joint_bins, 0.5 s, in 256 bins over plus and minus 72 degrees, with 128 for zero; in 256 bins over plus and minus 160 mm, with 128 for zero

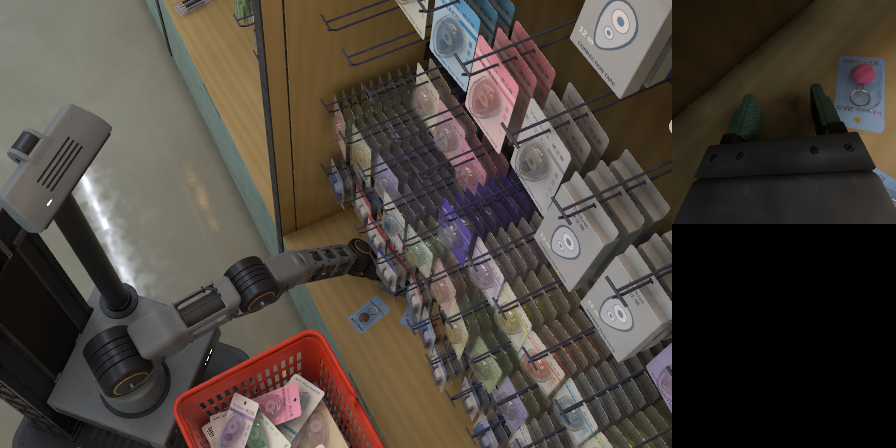R joints -52 83 47 83 -38 122, 590 495 28, 88 13 -45, 15 -99 0, 60. Torso joints 123. Camera 621 -340 1949, -13 43 -89, 94 33 2

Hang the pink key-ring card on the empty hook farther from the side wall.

128 122 138 134 121 131 163 128
